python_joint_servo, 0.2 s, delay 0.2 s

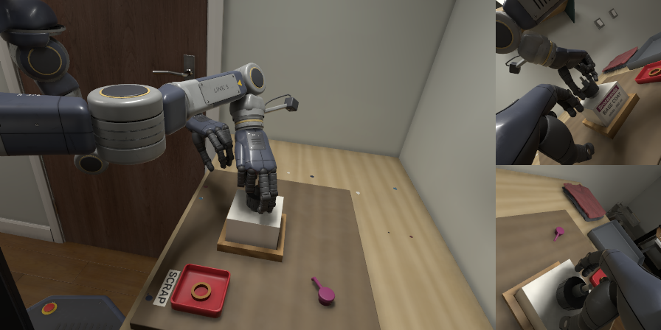R joints -10 91 -92 42 62 -112 123, 592 -40 131, 0 0 -100, 21 -98 0, 74, tips 14 2 124, 24 91 125, 6 91 125, -10 40 63, -22 40 58. L joints 37 19 -31 109 62 -71 -42, 504 96 125, 38 -43 -82, -53 62 -57, 51, tips 14 -14 124, 24 -79 125, 6 -79 125, -10 -40 66, -21 -39 59. Torso joints 514. Base. Camera 500 -583 514, 10 86 -49, 99 -7 8
right.servo_j([-0.169, 1.596, -1.608, 0.729, 1.084, -1.957, 2.152])
right.gripper.move(0.074)
right.move_thumb(0.014, 0.002, 0.124)
right.move_index(0.024, 0.091, 0.125)
right.move_middle(0.006, 0.091, 0.125)
right.move_ring(-0.010, 0.040, 0.063)
right.move_little(-0.022, 0.040, 0.058)
left.servo_j([0.639, 0.325, -0.535, 1.900, 1.080, -1.232, -0.736])
left.gripper.move(0.051)
left.move_thumb(0.014, -0.014, 0.124)
left.move_index(0.024, -0.079, 0.125)
left.move_middle(0.006, -0.079, 0.125)
left.move_ring(-0.010, -0.040, 0.066)
left.move_little(-0.021, -0.039, 0.059)
torso.move(0.514)
base.move(0.000, 0.000, 0.000)

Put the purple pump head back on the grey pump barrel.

right.servo_j([-0.176, 1.664, -1.577, 0.712, 1.085, -2.015, 2.104])
right.move_thumb(0.015, 0.002, 0.124)
right.move_index(0.023, 0.091, 0.125)
right.move_middle(0.006, 0.092, 0.125)
right.move_ring(-0.010, 0.040, 0.066)
right.move_little(-0.021, 0.039, 0.059)
left.move_thumb(0.015, -0.013, 0.125)
left.move_index(0.024, -0.079, 0.126)
left.move_middle(0.005, -0.079, 0.126)
left.move_ring(-0.010, -0.041, 0.066)
